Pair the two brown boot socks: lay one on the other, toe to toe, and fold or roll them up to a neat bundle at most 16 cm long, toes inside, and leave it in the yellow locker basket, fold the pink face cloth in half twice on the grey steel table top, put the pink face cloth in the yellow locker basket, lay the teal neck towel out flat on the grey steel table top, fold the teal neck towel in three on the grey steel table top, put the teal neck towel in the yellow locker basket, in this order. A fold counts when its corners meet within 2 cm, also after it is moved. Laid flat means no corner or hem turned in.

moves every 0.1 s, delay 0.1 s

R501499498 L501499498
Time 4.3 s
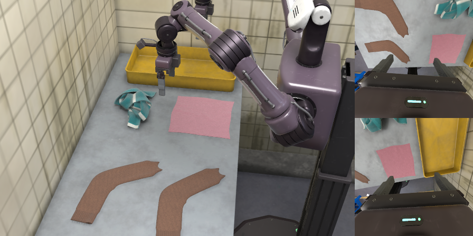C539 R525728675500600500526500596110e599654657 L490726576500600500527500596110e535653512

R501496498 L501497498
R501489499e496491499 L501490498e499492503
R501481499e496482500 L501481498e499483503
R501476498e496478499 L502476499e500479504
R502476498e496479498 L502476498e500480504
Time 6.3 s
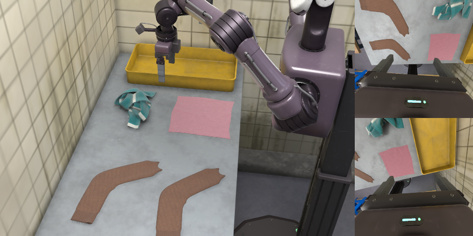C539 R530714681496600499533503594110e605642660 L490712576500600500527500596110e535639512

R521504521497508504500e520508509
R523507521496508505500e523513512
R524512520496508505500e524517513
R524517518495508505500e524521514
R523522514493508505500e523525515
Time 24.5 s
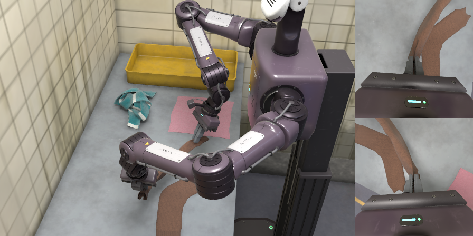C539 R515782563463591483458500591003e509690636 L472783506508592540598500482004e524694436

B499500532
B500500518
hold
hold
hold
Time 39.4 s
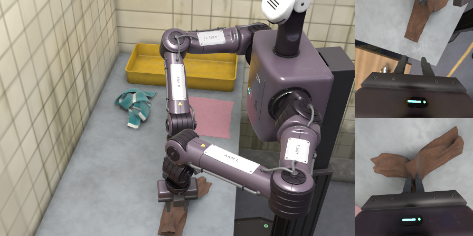C539 R499795518499600499436499423008e498689583 L498762468498598518599500510039e562685417

R499458473497500502500e508476486
R500459472496500503500
R500465478496500503500
R500473486495500504500
R500488499493500506500
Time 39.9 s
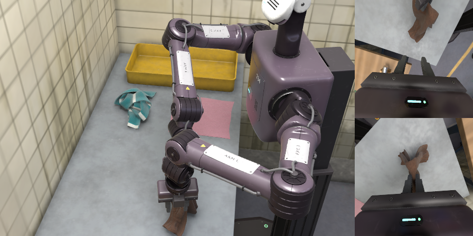C539 R499773504495600493436491423008e502677578 L498762468498598518599500510039e562685417

R501502513491500507500
R501515525490500508500
R502523532490500508500
R504527535491500507500
R504529535492500506500
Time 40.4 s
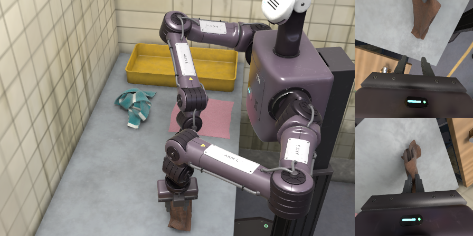C539 R499775511481596478439471427008e498678593 L498762468498598518599500510039e562685417

R503531535493500505500e497517535
R503532535494500505500e500517536
R503532535494500505500e502518535
R503531535495500504500e505526541
R502527534495500504500e511532550
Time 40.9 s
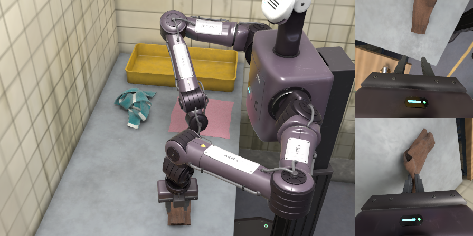C539 R500793530471589466442455431008e497688613 L498762468498598518599500510039e562685417

R502524533495500503500e519534553
R502519530496499503500e524531550
R502514527497499503500e525524542
R502510520498500502500e521517532
R502507514499500502518e518515522
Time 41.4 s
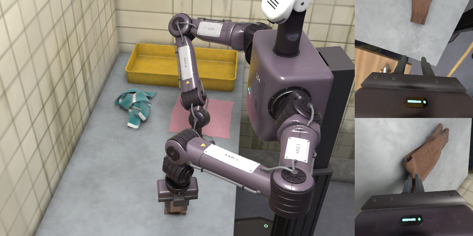C539 R501805547466585459445447435008e508704640 L498762468498598518599500510039e562685417

R501503507499500501500
hold
hold
hold
hold
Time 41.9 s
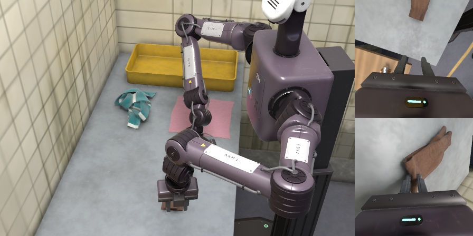C539 R501807551465584458446446436024e513708646 L498762468498598518599500510039e562685417

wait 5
L501499501
R501500500
hold
hold
hold
R502497503
R504492505e507500509
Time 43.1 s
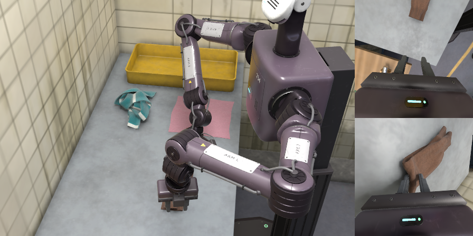C539 R501807551465584458446446436026e512708646 L498762468498598518599500510039e562685417

R506485507e513500516
R507480508500501500500e516500518
R507476506502504497500e509499510
R505475503504508494500
R501477497506513492500e480500477
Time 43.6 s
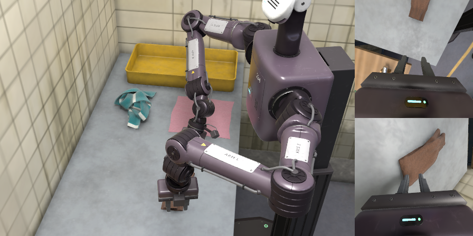C539 R505797554466586461442449437026e518707653 L499762468498598518599500510039e562685417

R498480491507517491500e471507462
R496481487508520490503
R494481484509524488500e461484436
R494482482508527487509e468467434
R494484481507529488500e477460441
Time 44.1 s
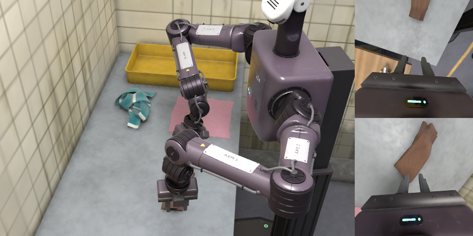C539 R502787548475595484414470459032e503705631 L498762468498598518599500510039e562685417

R494489481504530490512e488462450
R494494480501531492500e494469460
R493497480500531494512e498474464
R492499480499532495500e500482468
R493500480498532495513e501496474
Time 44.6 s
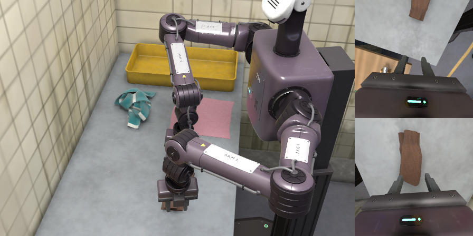C539 R498783536487599499402487514059e496687605 L498762468498598518599500510039e562684417

R493499479498532494500e501497478
R493499479498531494511e501500479
R493499479498531496500e502499479
R494500479498532497504e503500478
R493498479499532497500
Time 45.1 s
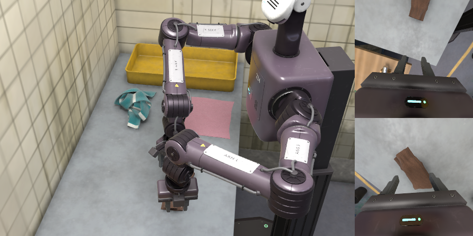C539 R494783524497600501427497568087e497684592 L498762468498598518599500510039e562684417

R493498480499531498500
R494499482499529500500
R495499484499525500500
R496499488500519500500
R498499493500512500500
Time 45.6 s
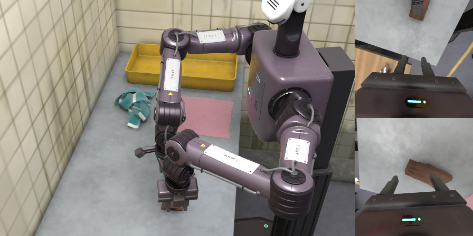C539 R490782513500600500473500596087e498689583 L498762468498598518599500510039e562685417

R500499498
hold
hold
hold
hold
hold
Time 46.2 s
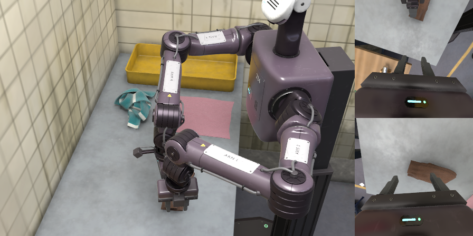C539 R489782512500600500480500598087e499690581 L498762468498598518599500510039e562684417

R501498502
hold
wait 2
B498501496
B492504483
B484509466
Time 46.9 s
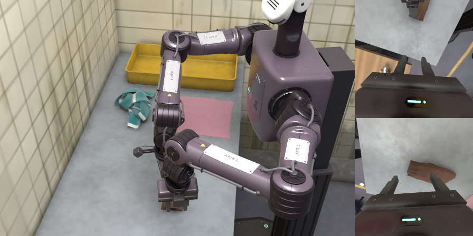C539 R489782512500600500480500598087e499690582 L498762468498598518600500510039e561685417

B478514451
B474516444
B474515444
B478513451
B485509465
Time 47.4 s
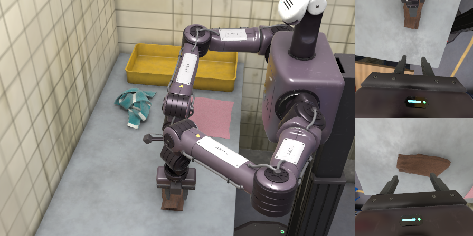C539 R498782525500600500498500600087e519690592 L499762480501598518600501492039e552685419

B493504484
hold
hold
hold
hold
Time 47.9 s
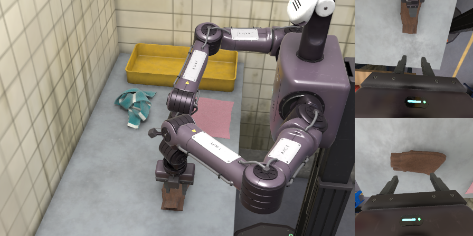C539 R500782530501600500504500600087e526690595 L498762485503598518599500486039e547684420

R503498500500500501500
hold
hold
hold
R495500504500502500500
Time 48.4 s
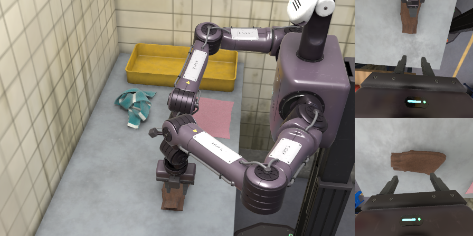C539 R500782530500600500504500600087e526690595 L498762485502598518599500486039e547685420

R488499508500505500500
R481499512500508500500
R477500513499509500500
R485500509499506500500
hold
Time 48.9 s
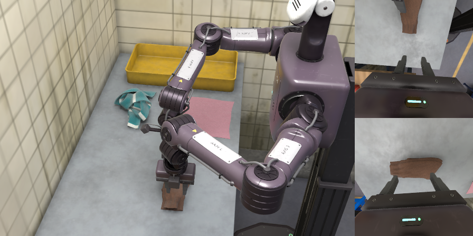C539 R492782534500600500515500599087e526691596 L498762485502598518599500486039e547685420

R502499501
hold
hold
hold
L501499501 B496500500
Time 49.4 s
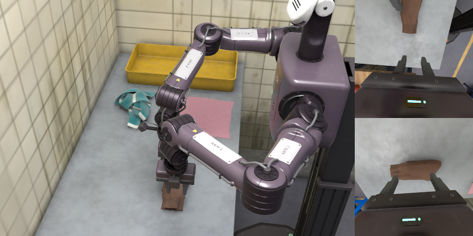C539 R491782534500600500516500599087e526691596 L499762485502598518599500486039e547685420

B487499498
B478499497
B478499497
hold
hold
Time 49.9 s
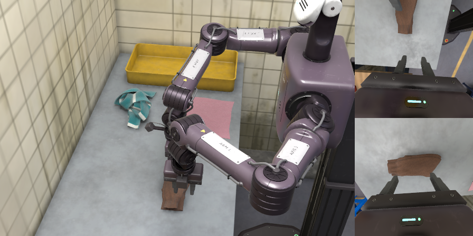C539 R499782535500600500517500599087e534691596 L506762485502598518599500485039e555685419

R493504502500501499500
hold
hold
hold
hold
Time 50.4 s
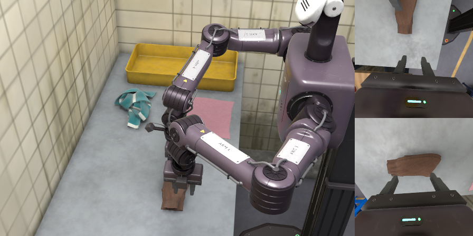C539 R497783535501600500518500598087e534691596 L504763485503598518599500485039e554685420

hold
hold
hold
R501504501
R502510501
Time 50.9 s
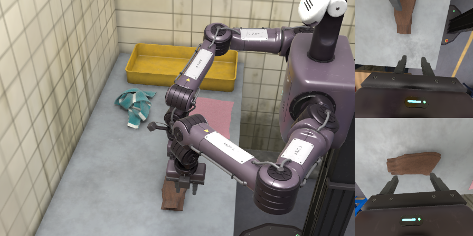C539 R498782535500600500518500598087e535691596 L506762485502598518599500485039e554684420

R502519502500499500500
R502527502
R501535501500499501500
R500539502
R500535502500499500500
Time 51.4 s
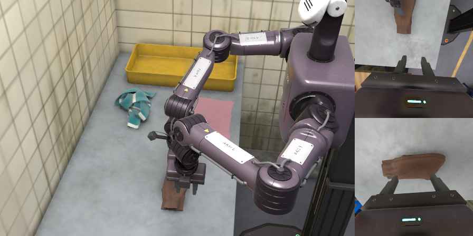C539 R499795535500600500517500599087e535698594 L506762485502598518599500485039e554685420

R501529501
R502521501
R502514501
R501507501
hold
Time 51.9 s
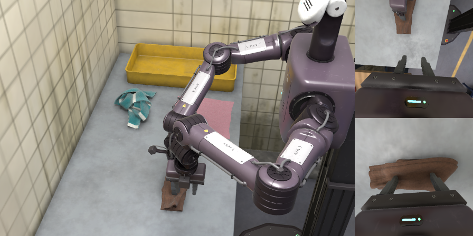C539 R498810535500600500516500599087e536708590 L506762485502598518599500485039e554684420

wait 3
R502502502
hold
hold
R502502502501500500490
R502502502501500500490
R502502502500500500490
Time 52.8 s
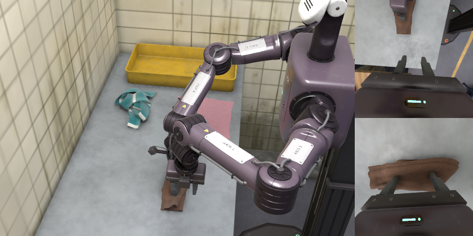C539 R498810535500600499516501599087e536708591 L506762485502598518599500485039e554685420

hold
R502502503501500500490
R502502502501500500490
R502502502501500499490
R502502502501500499490
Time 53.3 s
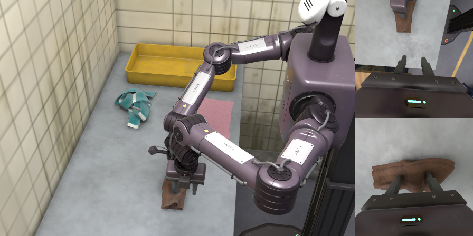C539 R498810535499600499516501599068e536708591 L506762485502598518599500485039e554685420

R503502503501500500490
R503502503501500500490
R502502503501500500490
R502503502501500500490
R502503502501500499490
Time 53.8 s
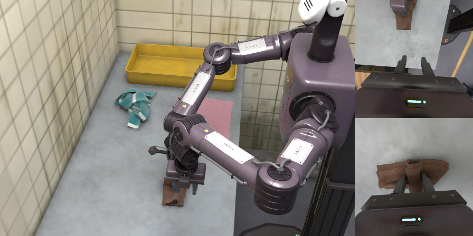C539 R498810535500600499515501599039e536708591 L506762485502598518599500485039e554684420

R502502503501500499490
R503502503501500500490
R502502503501501500490 L501499501
R502503502500501500490
R502503502500500500490
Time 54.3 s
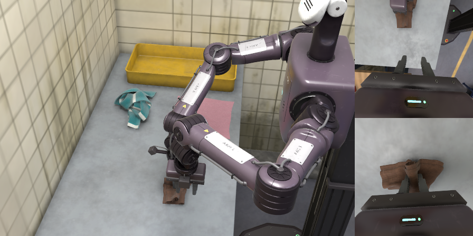C539 R498810535500600500516500599022e536708591 L506762485502598518599500485039e554684420

R502503503501500499492
R502502502501500499492
R503503502500500500493
R503503502500500500493
R502503502500500500493
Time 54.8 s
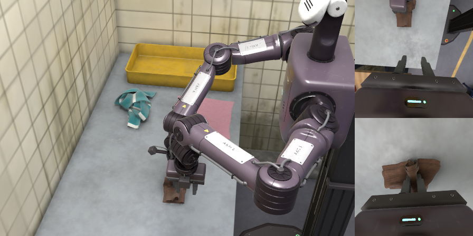C539 R498810535500600500516500599014e536708591 L506762485502598518599500485039e554684420

hold
hold
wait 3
R503497502
R503490503500500499500
R503479502
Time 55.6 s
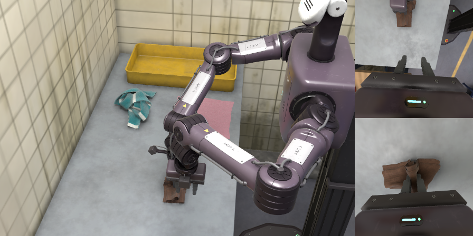C539 R498809535499600500516500599014e536707591 L506762485502598518599500485039e554685420

R503466501
R503454501
R502447502e498470506 Le498501501
R501444503e500461502
R500445505501499499500e502459502 Le497499502
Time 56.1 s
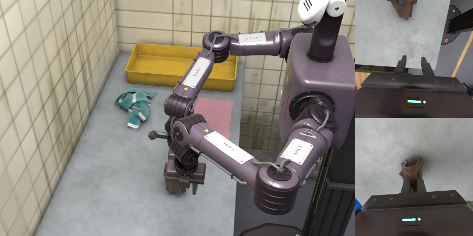C539 R499789536500600500516500599014e534696596 L506762485502598518599500485039e554685420

R499454514501496500500e505460506
R498465527502492500500e508462513
R494475542502489500500e509466520
R492487554503486499500e509479527
R491495561503483500500e509487530
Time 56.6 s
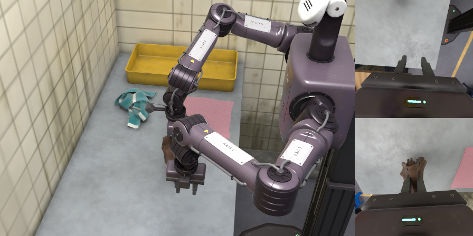C539 R497767547500600503505497600014e538674603 L506762485502598518599500485039e554685420

R491498563504482500500
R490498563504481501500
R490497563504481501500
R491497563504482502500
R491498563504482503500
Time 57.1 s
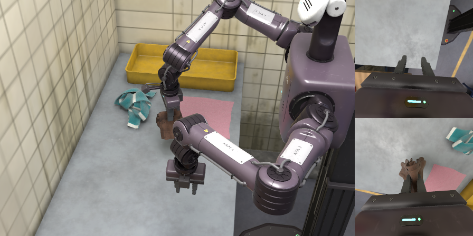C539 R491765581497600509472491595014e545668622 L506762485502598518599500485039e555685420

R491498564503481502500
R490498564503481502500
R490498563503481503500e517506528
R491497563504481503500e518513530
R491498563504482503500e517515527
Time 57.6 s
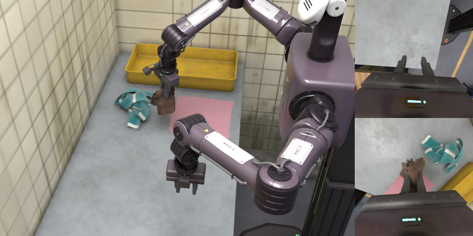C539 R486764617489599512442483580014e556668639 L506762485502598518599500485039e555685420

R490498563504482503500e516515523
R491498563503481503500e514514519
R491498562503481503500e513516517
R490497560503481503500e509515512
R491497559503482503500e505514508
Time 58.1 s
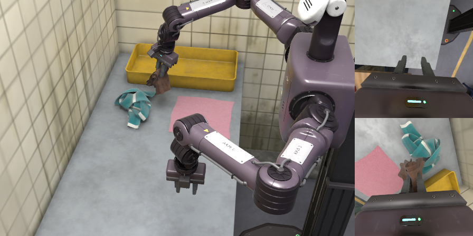C539 R480763652479597513420476555014e566676653 L506762485502598518599500485039e555685420

R491497557503483504500e501514505
R492498555502483504500e495512500
R492498552502484503500e489511494
R493497547502485503500e481512488
R494497536501488503500e478513484
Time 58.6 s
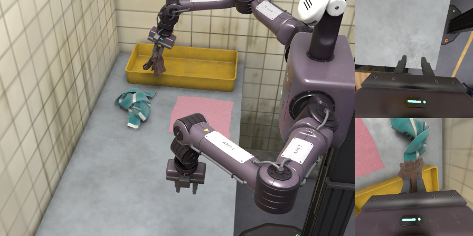C539 R475762684470595508409469527013e567682655 L506762485502598517599500485039e555685420

R496497525501492502500e478513485
R499498512502496501500e486508489
Re493505495
hold
R503499499500499500500
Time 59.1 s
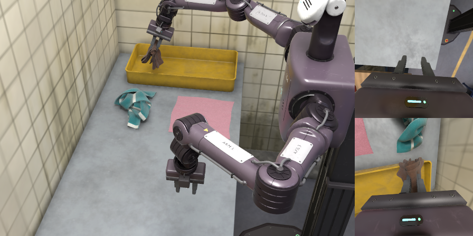C539 R473762696467594506407467515013e560687651 L506762485502598517599500485039e555685420

hold
hold
hold
hold
R503498497
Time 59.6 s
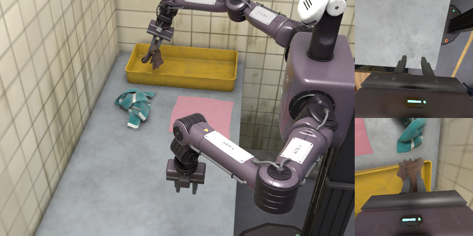C539 R473762696467594505407467515013e559687650 L506762485502598517599500485039e555685420

R503498496
R503498496
R503499497
hold
hold
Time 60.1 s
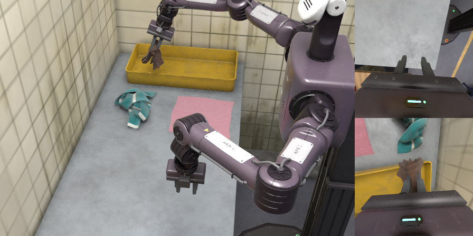C539 R473762695467594505407467515013e561686651 L506762485502598517599500485039e555685420

hold
B502498500
B509491500
B520482500
R499503502500499500500 B530473501
B535469501
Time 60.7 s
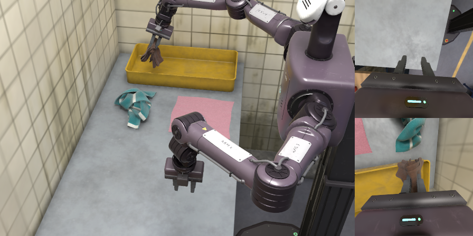C539 R471760698467594506407466514013e557687655 L503762488502598518599501485039e551685424

B533470500
B527475500
R507492496 B516485500
hold
hold
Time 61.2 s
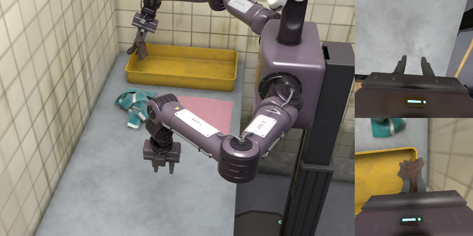C539 R455763717467594505407467514013e544686673 L488762508503599517599500485039e538685440

hold
hold
hold
hold
hold
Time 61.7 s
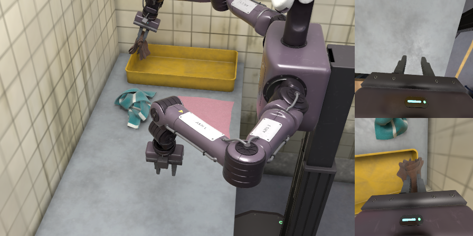C539 R456761715467594505407466514013e544687671 L490762505502598518599500485039e538685440

hold
hold
hold
hold
R500507499
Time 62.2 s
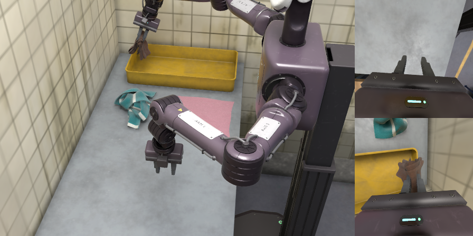C539 R457761715467594505407466514013e544686672 L490762505502598518599500485039e538685440

R500514499500499501500
R500525499501499503500
R500535499501500505500
R503542499501500505500
R506544498501499505500
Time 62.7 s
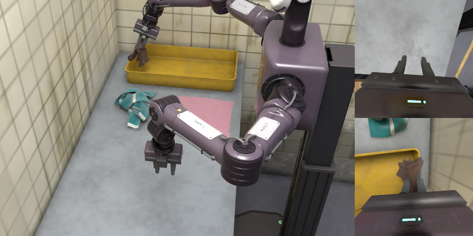C539 R455773715464593506408463514013e546692674 L489762506502598517599500485039e538685440

R514542497501499506500
R523536496501500507500
R530528495501500507500
R534523494501499506500
R534520494501499506500
